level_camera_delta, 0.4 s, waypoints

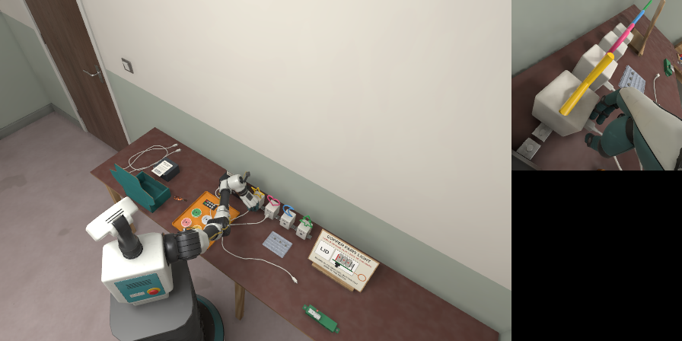R 40 1568 1064, -4 100 6, 86 7 -50, 22, tips 15 29 124, 24 66 125, 6 66 125, -10 41 64, -21 39 58. Base. Camera 1617, 3 76 65, 100 -4 0

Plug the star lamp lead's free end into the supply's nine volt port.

R500494498500500500504t499497500i500502500m500502500r500499502l500500502 B500500500
